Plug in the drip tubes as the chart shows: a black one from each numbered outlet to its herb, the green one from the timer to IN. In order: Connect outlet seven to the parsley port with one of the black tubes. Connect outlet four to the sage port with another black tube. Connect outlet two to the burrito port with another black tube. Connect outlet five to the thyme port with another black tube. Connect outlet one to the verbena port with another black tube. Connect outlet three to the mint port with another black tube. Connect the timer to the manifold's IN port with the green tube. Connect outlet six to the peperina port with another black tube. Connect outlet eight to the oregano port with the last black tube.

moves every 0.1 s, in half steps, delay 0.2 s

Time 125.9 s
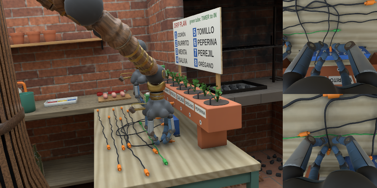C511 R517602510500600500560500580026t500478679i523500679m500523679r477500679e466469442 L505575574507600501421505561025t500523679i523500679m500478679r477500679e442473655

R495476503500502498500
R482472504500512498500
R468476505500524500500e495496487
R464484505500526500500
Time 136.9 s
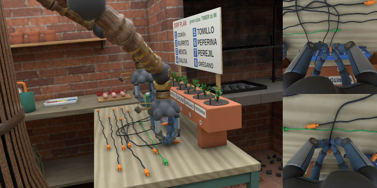C511 R522600505500600500553500585009t500486679i514500678m501515679r486500679e468466442 L505575574507600501421505561025t500523679i523500679m500478679r477500679e443474655

Ri489500493
Rt500505497i493500496m498491495r508501495
Rt500502499i497500499m498496498r504501498
hold
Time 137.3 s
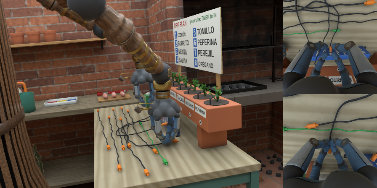C511 R522600505500600500553500585003t500488678i511500677m502511677r490499677e468466442 L505575574507600501421505561025t500523679i523500679m500478679r477500679e443474655

hold
Ri497500498
Rt500503498
hold
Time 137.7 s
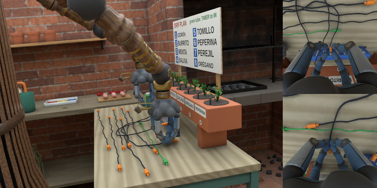C511 R522600505500600500553500585005t500487678i511500677m502512678r489499678e468466442 L505575574507600501421505561025t500523679i523500679m500478679r477500679e443474655

hold
R496494501
R496486501t500506497i492500496m498490495r510501495
R494470501t500511494i486500491m498484490r516501490
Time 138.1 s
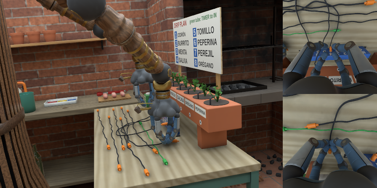C511 R522600505500600500553500585005t500487678i512500677m502512678r489499678e468466442 L505575574507600501421505561025t500523679i523500679m500478679r477500679e443474655

R492454502t500512493i484500490m498482489r518501489
R493434506
R496418511500500500500t500514492i481500488m498480487r520501487e513454483
R496414521502500498500t500516490i478501485m499476484r524501484e516450487
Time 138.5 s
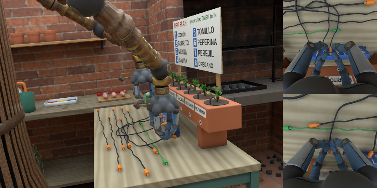C511 R522593505500600500553500585003t500488677i511500677m502511677r490499677e468460437 L505575574507600501421505561025t500523679i523500679m500478679r477500679e443474655

R497420535502502491500t500519487i474501481m499472480r528501480e514458491
R491440563504504481500t500521485i471501478m499469476r531501476
R488462590506502472500t500524483i468501475m499466473r534501473
R492484596504502472500t500525482i467501473m499464471r536501471
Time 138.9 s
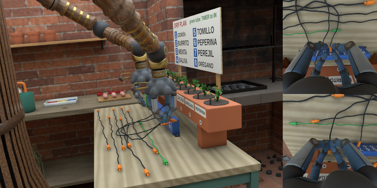C511 R522575511506600501554496584002t500489677i510499676m501510677r490499677e470451433 L505575574507600501421505561025t500523679i523500679m500478679r477500679e442474655

R497496584504502479500e513528544
R505506554e512520536
R509512523501500496500e507514525
R505508505t500523484i470501476m499467474r533501474
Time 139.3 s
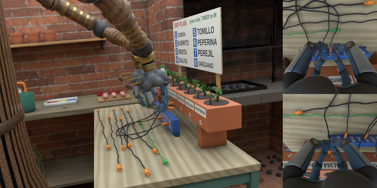C511 R521572530523597504554484583002t500489677i509499676m501510677r490499677e472456441 L505575574507600501421505561025t500523679i523500679m500478679r477500679e443474655

Rt500517489i477501484m499474482r526501482
R496498501t500512493i484501490m499481489r518501489
Rt500510494i486501491m499483490r516501490
hold
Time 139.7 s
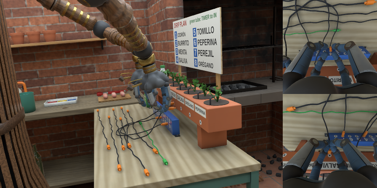C511 R523574531524597504553483583002t500489677i509499676m501511677r490499677e472457441 L505575574507600501421505561025t500523679i523500679m500478679r477500679e443474655

hold
hold
hold
hold
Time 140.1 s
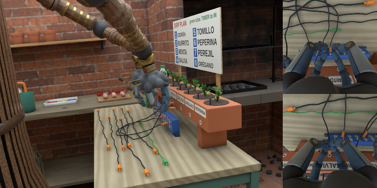C511 R523574531524597505553483583003t500489678i510499676m501511678r490499677e472457441 L505575574507600501421505561025t500523679i523500679m500478679r477500679e443474655

hold
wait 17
L480494510500492500500
L462490522498484502500
L440486535499474504500
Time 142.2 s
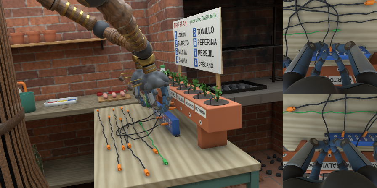C511 R523574531524597505553483583003t500489678i510499676m501511677r490499677e472457441 L503575575507600501420505560025t500523679i523500679m500478679r477500679e442474656

L424480545499468504500e454514553
L416480548497464507500e445514559
L418482546497464507500e442516553
L434484536499472506500
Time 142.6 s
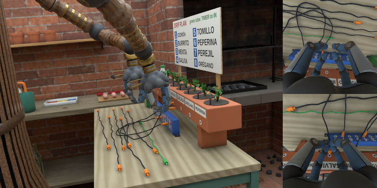C511 R523574531524597505553483583003t500489678i510499676m501511677r490499677e472457441 L488571583503600501408503540025t500523679i523500679m500478679r477500679e431477668

L454488526499480504500
L476496513501488504500
L493500504
L498500498500500502500
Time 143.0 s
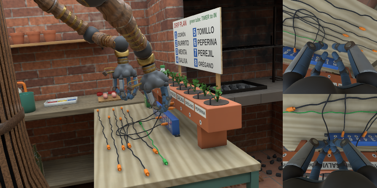C511 R523574531524597504553483583003t500489678i510499676m501511677r490499677e472457442 L478569589501600500403501524025t500523679i523500679m500478679r477500679e421480675

hold
hold
hold
hold
hold
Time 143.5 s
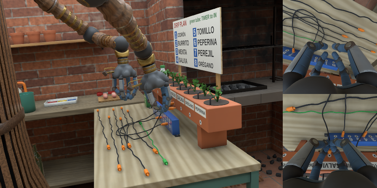C511 R523574531524597505553483583002t500489678i510499676m501511677r490499677e472457442 L478569589500600500403500524025t500523679i523500679m500478679r477500679e422480675

R502500500
R508500500502498498500
R515500501502496498500
R516502501502496498500 L498498500
R517502503502496498500
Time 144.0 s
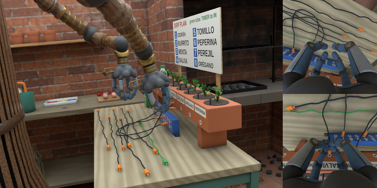C511 R524574531525597505552482583002t500489678i510499676m501511677r490499677e473457442 L478569589500600500403500524025t500523679i523500679m500478679r477500679e422480675

R513502503
R511502502500498498500
R509504502
R507502503500500498500
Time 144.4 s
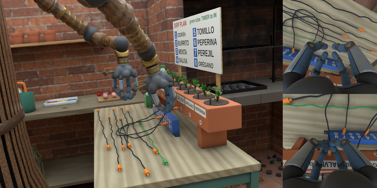C511 R528575531525597507550481584002t500489678i510499676m501511677r490499677e473457443 L478569589500600500403500524025t500523679i523500679m500478679r477500679e422480675

R509500502
R511498502
R513496503501502496500t500513492i484501489m498481488r519501488
R515496503t500516490i480501486m498478485r523502485
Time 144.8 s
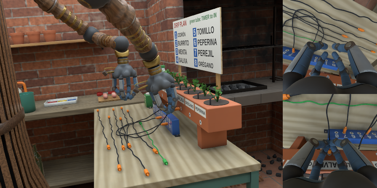C511 R530576532526596506550481585002t500488678i510499676m502510677r490498677e473458444 L478569589500600500403500524025t500523679i523500679m500478679r477500679e422480675

R519496502t500518488i476501483m498474481r526502481
R521496504500502500500t500521486i473501480m498471478r529502478
R525496503t500523484i469502476m498468475r532502475e512494520
R521498504t500526482i466502473m498465472r536502471
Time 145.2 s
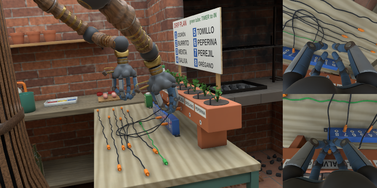C511 R532576532527596507550480584002t500488678i510498676m502510677r491498677e474458446 L478569589500600500403500524025t500523679i523500679m500478679r477500679e422480675

R521494504500502498500t500526481
Rr535503471
hold
L500500502
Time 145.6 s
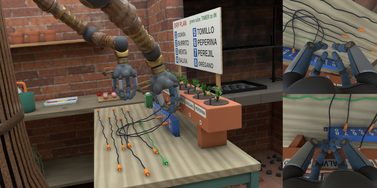C511 R533576533526596506552481584001t500488678i510497676m503508676r491497677e475458447 L478569589500600500403500524025t500523679i523500679m500478679r477500679e422480675

hold
Rt500524483i469503476m497469476r532503475
R508496500t500520487i475503482m497475482r526503481 L498502500500490500500
R500496498t500518488i477503484m497478484r524503483 L496504501500478500500
R498496498t500512492i485503489m498486489r516503488 L494506499500468500500
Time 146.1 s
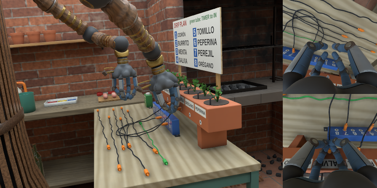C511 R533576533526596506552481584001t500487678i510497676m502508676r491497677e475458447 L478569589500600500402500521025t500523679i523500679m500478679r477500679e421480675

R498496498t500500498i500503498m498501498r500503497 L491508498500458500500
Rt500491501i511503502m498513502r488503501 L491508498500454500500e479532486
Rt500489502i513502504m498514503r486503503 L491508498500454500500e479530486
Ri513502504m497514503r487504503 L491508498500454498500e478530484
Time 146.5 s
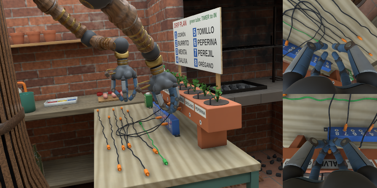C511 R533576532526596506552481583008t500485677i513498676m502512676r487497676e474458446 L477571589500600500400500491025t500523679i523500679m500478679r477500679e416487673

R496496501i506500502m499507502r492502502 L492510500500454498500
R492488500t500499500i501500500m499502501 L494510501500454500500
R487478499t500501500m500499500r501499500 L494508499500454500500
R474468495499500504500 L492508502502454500500
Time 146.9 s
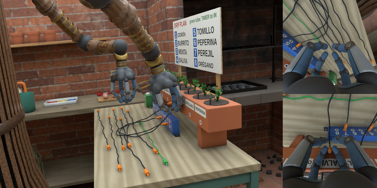C511 R532575532527596506552481583029t500477679i524500679m500525679r475501679e474457445 L476573588500600499410500457025t500523679i523500679m500478679r477500679e410494669

R460462492498500511500m500498500e506472489 L494508501502454500500e479526480
R438466488496500519500e508468490 L492510502500456500500e479524480
R425474483495502526500m500499500r501500500e504476491 L493516504500458498500e473526479
R431486474495512526500e495492485 L483534506500468498500e470526482
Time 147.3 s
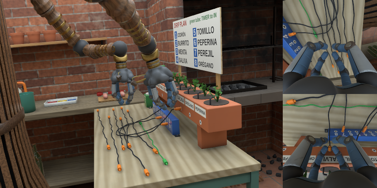C511 R524568530520598504553486584026t500478679i523500679m500523679r476500679e474452441 L475575589500600500431499428025t500523679i523500679m500478679r477500679e404501665

R447494460496524519500e487504476 L473554506502482500500e469524488
R461504451498536511500e477512468 L469570507502492500500e469520490
R474508446499542506500e470516463 L469574507e472514494
R480510443501544504500e466518464 L477560505e483508495
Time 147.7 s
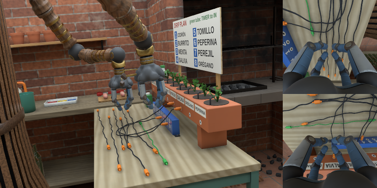C511 R512566522507600500568495574025t500478679i523500679m500523679r477500679e471452434 L470587590500600500444500417025t500523679i523500679m500478679r477500679e396506662

R480512443501544504500 L488538502
R480512445500544502500 L496516501
R480510445498544502500 L496504501
R482508443498544502500
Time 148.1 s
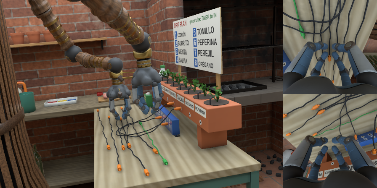C511 R508569509505600499588496547025t500478679i523500679m500523679r477500679e462456425 L467596590500600500444500417025t500523679i523500679m500478679r477500679e393508661

R482510444500542502500e460514465
R482510443500542502500e458514466
R482508443500544502500e454516467
R482508443500544502500e453516469
